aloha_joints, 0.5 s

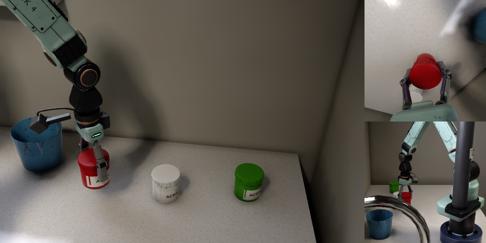R joints 1 30 3 125 1 24 1, 311 6 1001, 0 0 -100, 0 100 0, 56. Camera 77 -553 1487, 53 65 -54, 79 -62 2
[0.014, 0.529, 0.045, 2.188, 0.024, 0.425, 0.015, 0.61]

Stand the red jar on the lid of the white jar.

[0.109, 0.646, -0.023, 1.720, -0.019, 0.775, -0.113, 0.50]
